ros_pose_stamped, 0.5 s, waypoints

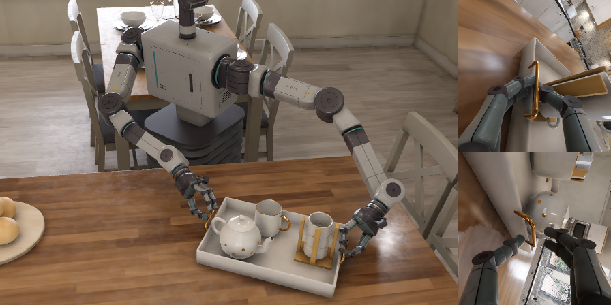R 494 453 76, 30 89 -34, -12 39 91, 30, tips 0 -24 145, 12 23 147, -12 23 147. L 374 867 62, 86 -19 -46, 22 -69 69, 0, tips 0 5 144, 12 -6 146, -12 -18 146. Camera 1552 1210 1133, -71 -46 -54, -57 82 4
right_pose: {position: {x: 0.4945, y: 0.4526, z: 0.0762}, orientation: {x: 0.035, y: 0.817, z: 0.553, w: 0.160}}
right_gripper: {position: 0.0303}
right_thumb: {thumb_x: 0.0000, thumb_y: -0.0242, thumb_z: 0.1453}
right_index: {index_x: 0.0115, index_y: 0.0232, index_z: 0.1466}
right_middle: {middle_x: -0.0115, middle_y: 0.0232, middle_z: 0.1466}
left_pose: {position: {x: 0.3736, y: 0.8665, z: 0.0617}, orientation: {x: 0.807, y: 0.286, z: 0.438, w: 0.275}}
left_gripper: {position: 0.0000}
left_thumb: {thumb_x: 0.0000, thumb_y: 0.0047, thumb_z: 0.1437}
left_index: {index_x: 0.0115, index_y: -0.0056, index_z: 0.1456}
left_middle: {middle_x: -0.0115, middle_y: -0.0183, middle_z: 0.1458}

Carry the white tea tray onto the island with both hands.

right_pose: {position: {x: 0.4983, y: 0.4639, z: 0.0720}, orientation: {x: 0.035, y: 0.817, z: 0.553, w: 0.161}}
right_gripper: {position: 0.0133}
right_thumb: {thumb_x: 0.0000, thumb_y: -0.0156, thumb_z: 0.1453}
right_index: {index_x: 0.0115, index_y: 0.0138, index_z: 0.1467}
right_middle: {middle_x: -0.0115, middle_y: 0.0138, middle_z: 0.1467}
left_pose: {position: {x: 0.3729, y: 0.8650, z: 0.0633}, orientation: {x: 0.803, y: 0.287, z: 0.439, w: 0.283}}
left_thumb: {thumb_x: 0.0000, thumb_y: -0.0152, thumb_z: 0.1312}
left_index: {index_x: 0.0115, index_y: 0.0103, index_z: 0.1375}
left_middle: {middle_x: -0.0115, middle_y: 0.0034, middle_z: 0.1378}
